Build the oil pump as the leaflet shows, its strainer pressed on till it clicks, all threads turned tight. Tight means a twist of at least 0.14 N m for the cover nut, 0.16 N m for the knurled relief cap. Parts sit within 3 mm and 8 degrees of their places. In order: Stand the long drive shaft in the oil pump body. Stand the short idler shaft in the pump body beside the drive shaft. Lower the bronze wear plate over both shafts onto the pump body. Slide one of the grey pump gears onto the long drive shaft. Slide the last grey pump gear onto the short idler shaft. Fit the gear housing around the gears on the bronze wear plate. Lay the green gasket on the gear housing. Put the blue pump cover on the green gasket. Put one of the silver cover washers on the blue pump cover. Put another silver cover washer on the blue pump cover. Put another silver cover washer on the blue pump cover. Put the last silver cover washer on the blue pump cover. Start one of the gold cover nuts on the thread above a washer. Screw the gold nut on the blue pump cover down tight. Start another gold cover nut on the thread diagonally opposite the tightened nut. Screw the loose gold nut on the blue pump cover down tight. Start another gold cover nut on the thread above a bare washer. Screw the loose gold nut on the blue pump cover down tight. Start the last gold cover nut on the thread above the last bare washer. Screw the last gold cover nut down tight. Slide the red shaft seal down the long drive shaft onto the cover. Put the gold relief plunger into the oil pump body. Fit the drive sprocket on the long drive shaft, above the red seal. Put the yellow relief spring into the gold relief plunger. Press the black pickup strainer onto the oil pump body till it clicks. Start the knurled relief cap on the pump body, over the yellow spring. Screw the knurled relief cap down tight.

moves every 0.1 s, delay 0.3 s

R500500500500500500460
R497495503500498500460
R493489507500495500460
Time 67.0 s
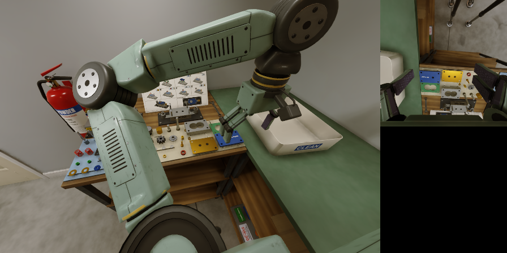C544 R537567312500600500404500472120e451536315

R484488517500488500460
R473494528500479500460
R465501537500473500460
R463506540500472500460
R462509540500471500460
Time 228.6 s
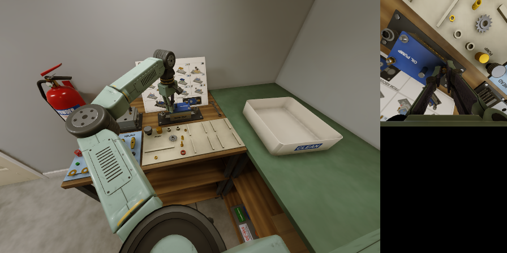C544 R471604392500600500439500420011e433561312

R500500500500542500500
R500500500500521500500
hold
hold
R500500500500500500510
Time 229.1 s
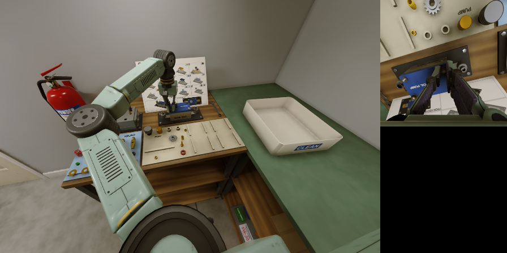C544 R471604392500600500401500512011e433561312

hold
hold
hold
R500500500500496500500
R500500500500477500500
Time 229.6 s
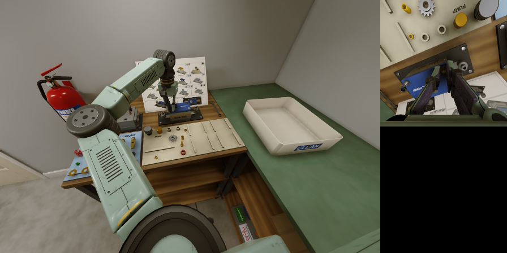C544 R471604392500600500401500517013e433561312

R500500500500457500500
R500500500500448500500
R500500500500446500500
R499500500500446500500
R500500500500445500500
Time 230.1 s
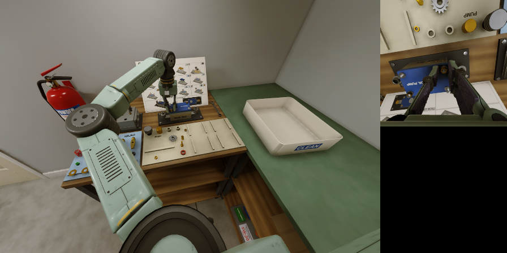C544 R471604392500600500401500485021e433561312

R500500500500446500500
R500500500500446500500
R500500500500446500500
R500500500500446500500
R500500500500445500500
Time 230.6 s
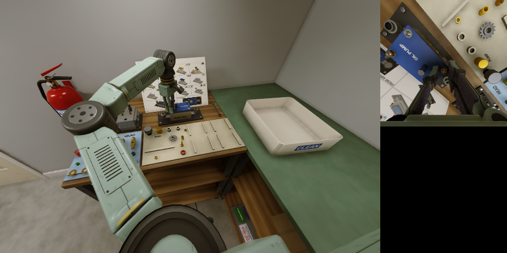C544 R471604392500600500460500408021e433558311

R500500500500445500500
R500500500500446500500
R499500500500446500500
R500500500500447500500
R500500500500446500500
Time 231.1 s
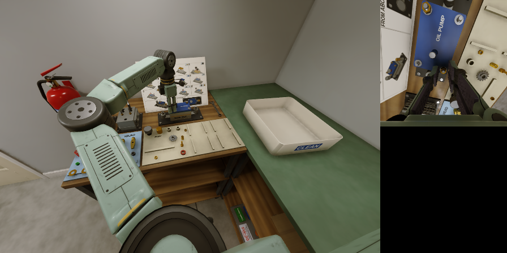C544 R471604392500600500548500412021e434554310

R500499500501446500500
R500500500500446500500
R500500500500446500500
R500500500500446500500
R500500499500447500500e500498499
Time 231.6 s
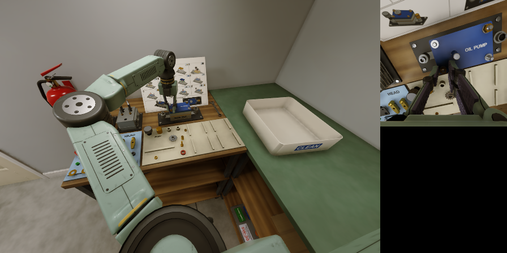C544 R471604392500600500600500493021e434550309

R500500500500447500500e499503500
R500500500500445500500
R500499500500446500500e501496499
R500499500500446500500e499503501
R500501500500450500500
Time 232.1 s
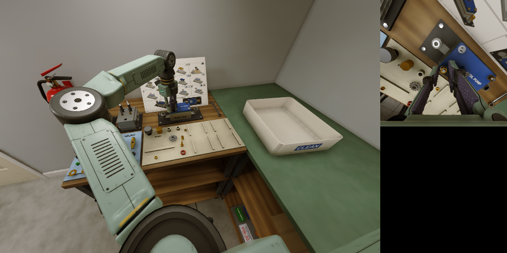C544 R471604392500600500559500581021e435547309

R500501500500468500500
R500499500
hold
hold
R500501500500500500486
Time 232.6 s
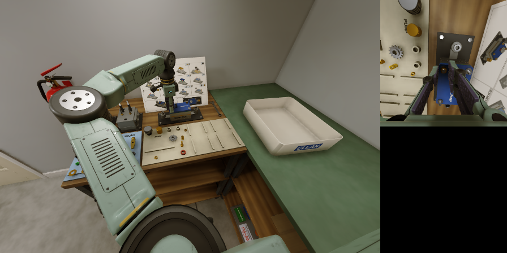C544 R471604392500600500466500594021e435546309

R500500500
hold
hold
hold
hold
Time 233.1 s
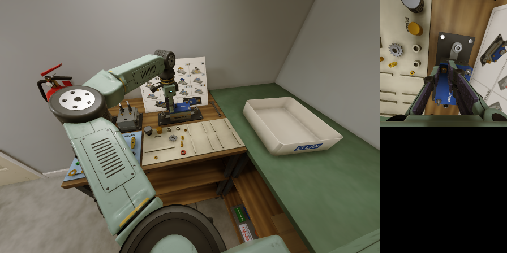C544 R471604392500600500465500594015e435546309

hold
hold
hold
hold
R500500500500504500500
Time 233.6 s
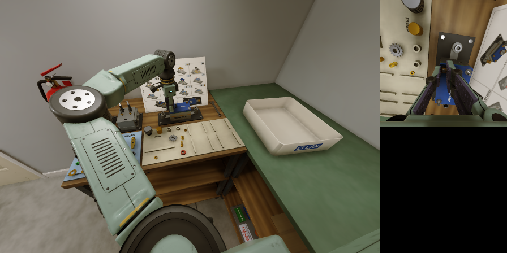C544 R471604392500600500465500594011e435546309

R500500500500522500500
R500500500500542500500
R500500501500552500500
R500500501500555500500
R500500500500555500500
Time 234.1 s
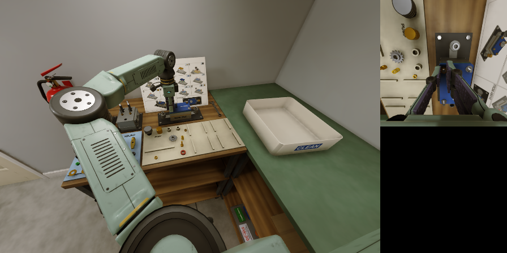C544 R471604392500600500487500599011e435547309

R500500500500553500500
R501500500500554500500
R501500500500554500500
R501500500500555499500
R501500500500554499500
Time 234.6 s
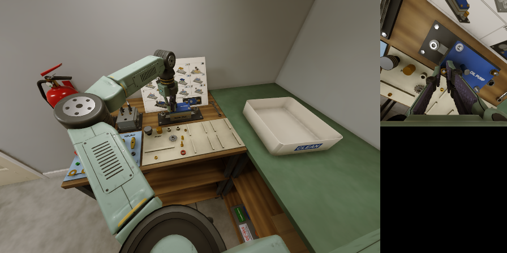C544 R471604392499600500576500565011e434552310

R501500500500555500500
R501500500500553500500
R501500500500554500500
R501500500500555500500
R501500500500555500500
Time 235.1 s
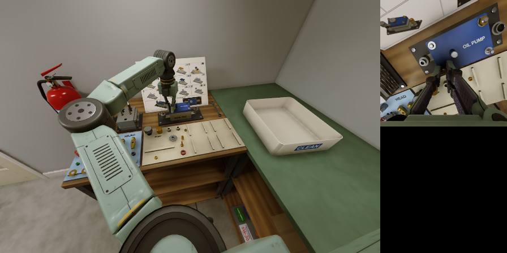C544 R471604392500600500596500470011e433555311

R501500500500554500500
R501500499499555500500
R500500499499555500500
R500500499499554500500
R500500499499554500500
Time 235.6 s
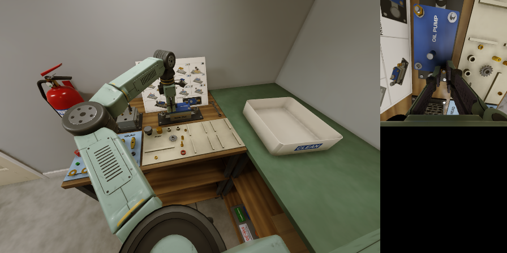C544 R471604392500600501536501407011e433559311

R500500499500554500500
R500500499500555500500
R500500500499553500500e501496499
R500500500499554500500
R500500500500554500500
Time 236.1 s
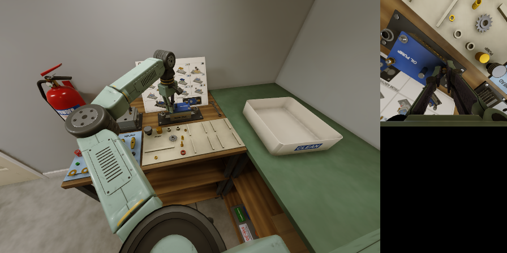C544 R471604392500600500432500427011e433561312

R500500500500551500500
R500500500500531500500
R500500500500512500500
hold
hold
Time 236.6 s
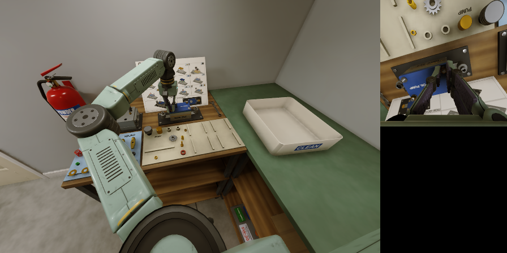C544 R471604392500600500401500513011e433561312

R500500500500500500510
hold
hold
hold
R500500500500496500500
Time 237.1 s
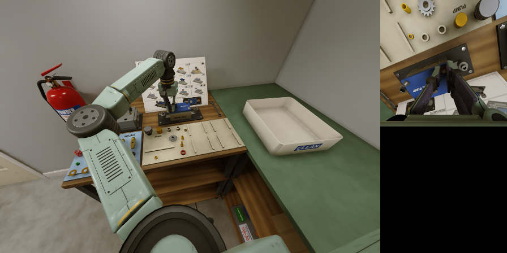C544 R471604392500600500401500517013e433562312

R500500500500479500500
R500500500500460500500
R500500500500451500500
R500500500500449500500
R499500500500448500500
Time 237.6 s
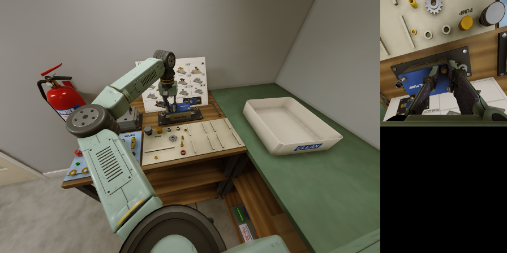C544 R471604392500600500400500496021e433561312

R500500500500449500500
R500500500500450500500
R500500500500450500500
R500500500500448500500
R500499500500448500500
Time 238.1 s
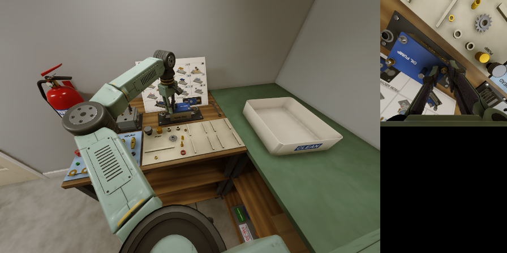C544 R471604392500600500445500416021e433559311

R500500500500448500500
R499500500500448500500
R500500500500449500500
R500500500500450500500
R500500500500449500500
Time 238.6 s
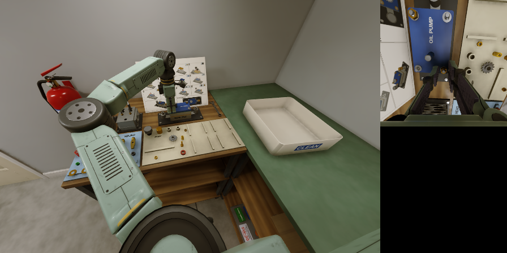C544 R471604392500600500537500407021e433555311

R500500500500449500500
R500500500500449500500
R500499500500449500500
R500500500500448500500
R500500500500449500500
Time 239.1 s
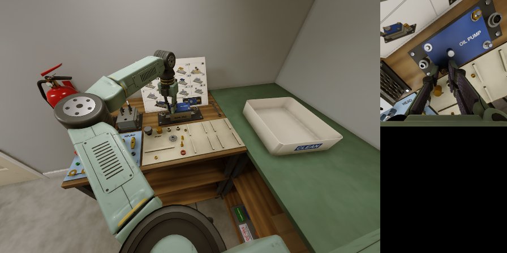C544 R471604392500600500597500475021e434552310

R500500500500448500500
R500500500500452500500e500499499
R500500500500470500500
R500500500500489500500e498505501
hold
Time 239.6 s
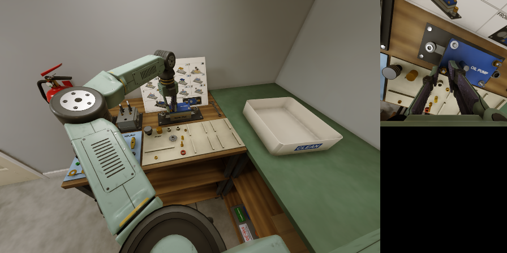C544 R471604392500600500576500565021e435547309

hold
R499501500500501500486
hold
R500500500
hold
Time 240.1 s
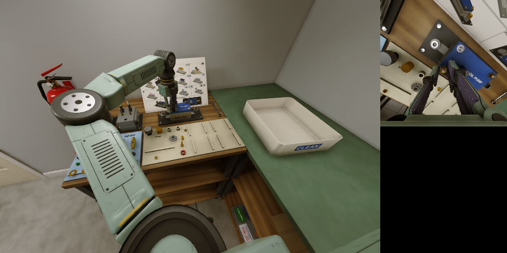C544 R471604392500600500564500577021e435549309

hold
hold
hold
hold
hold
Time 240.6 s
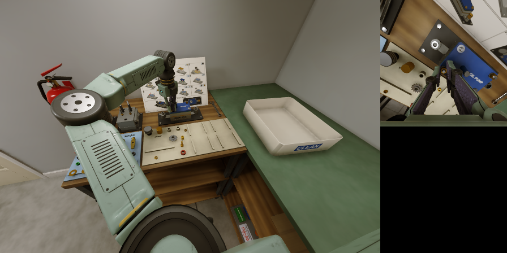C544 R471604392500600500564500577012e435549309

hold
R501500500500503500500
R501500500500520500500
R501500500500539500500
R501500500500549500500
R501500500500550500500
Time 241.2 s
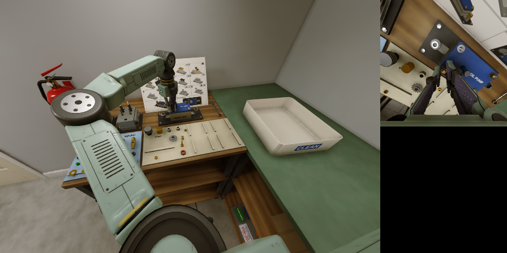C544 R471604392500600500565500576011e435549309

R501500500500552500500
R501500500500551499500
R501500500500550499500
R501500500500551499500
R501500500500551500500
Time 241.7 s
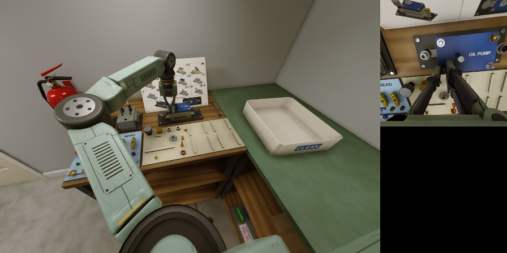C544 R471604392499600500600501502011e434553310

R501500500500551500500
R501500500500550500500
R501500500500550500500
R501500499499550500500
R500500499499550500500
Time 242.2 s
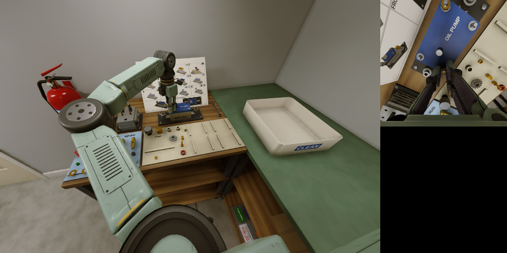C544 R471604392500600500562500421011e433556311

R500500499500551500500
R500500499500550500500
R500500499499551500500
R500500499499548500500
R500500500500531500500
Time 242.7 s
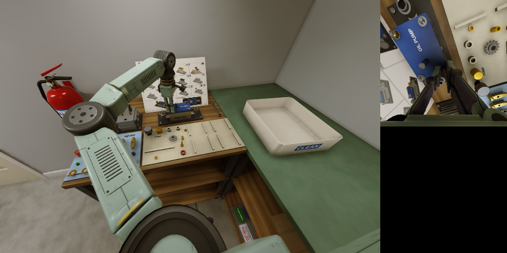C544 R471604392500600500475500403011e433559311

hold
hold
hold
R499500500500501500510
R499500500500501500507
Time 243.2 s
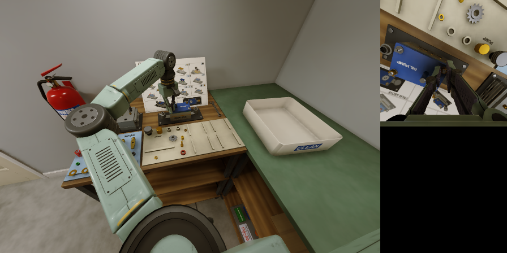C544 R471604392500600500422500437011e433561312

hold
hold
R500496499
R501489499499499500500
R504486496500496500500
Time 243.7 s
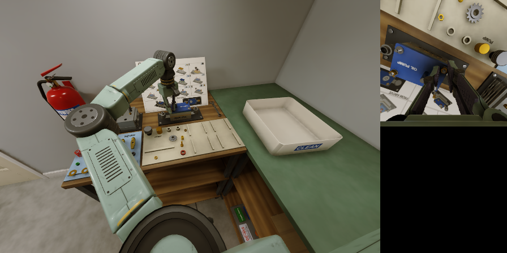C544 R471604392500600500422500438018e432561312

R509490490500491500500
R513495485500486500500
R515501482500483500500
R517506480500482500500
R518509479500481500500
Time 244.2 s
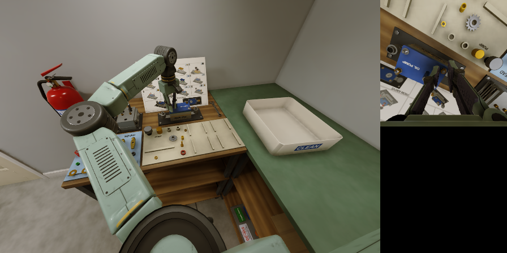C544 R473600389500600500428500431019e433558311

R518512480499481500500
R518514480499481499500
R517516480500481499500
R516518481500482500500
R513518485499486500500
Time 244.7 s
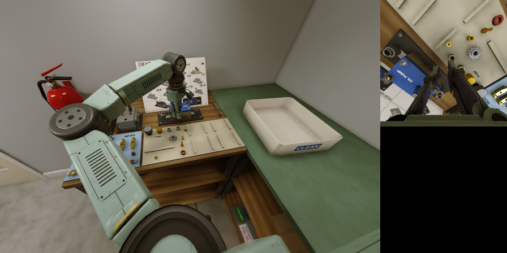C544 R482603379499600500452500412019e429557308

R509517490499491499500
R503512495500496499500
R501506499500498500500
R500502500
hold
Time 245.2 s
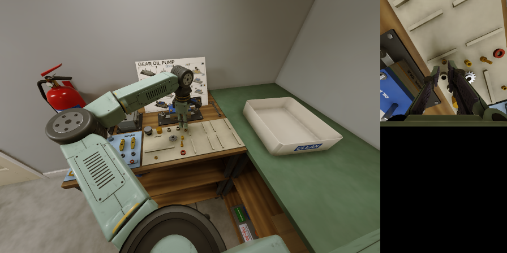C544 R489613370500600500479500402019e427560306

hold
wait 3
R500504500500502500500
R499508500500503500500
R499514500
R500516500500501500500
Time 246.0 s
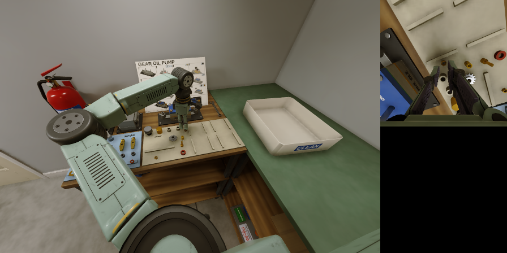C544 R489614370500600500480500402019e427560306

R501514500
R500508500
R500503500
hold
hold
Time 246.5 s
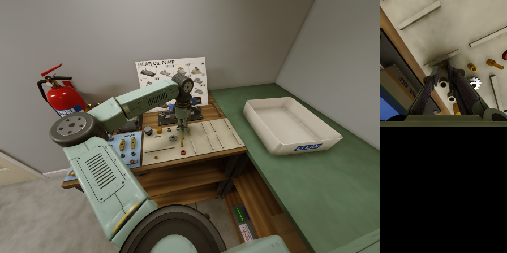C544 R489621370500600500477500403019e426564306

R500500500500500500488
hold
hold
hold
hold
hold
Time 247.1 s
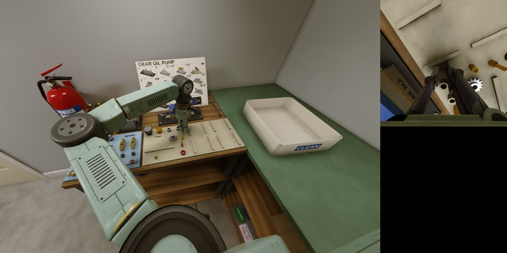C544 R489621370500600500477500403013e426564306

hold
hold
hold
hold
hold
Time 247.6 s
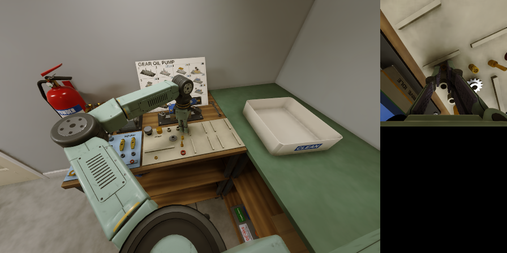C544 R489621370500600500477500403012e426564306

hold
R500496500
R500488500
R499478502500494500500
R497470505500484500500
R495470508500472500500
R494474512500462500500
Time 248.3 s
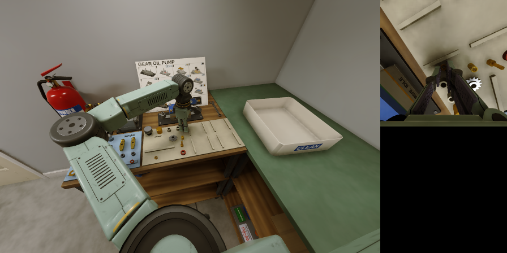C544 R489620370500600500477500403012e426563306

R493480514500456500500
R493485513500456500500e507488502
R492487513500455500500e506490502
R492489514500455500500
R492490514501454501500
